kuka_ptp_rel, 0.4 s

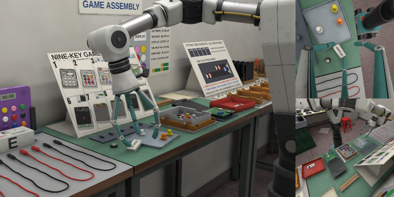R joints 106 -13 -111 73 -66 85 119, 392 193 822, -16 -22 -96, -78 63 -2, 74, tips 0 -43 199, 37 22 200, -38 21 200. Torso joints 265. Camera -253 887 1151, 65 -73 -22, -75 -67 1

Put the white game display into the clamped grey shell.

PTP_REL {A1 -0.95, A2 0.12, A3 -0.56, A4 -0.20, A5 -0.39, A6 -0.67, A7 -0.47}
GRIP(74.3)
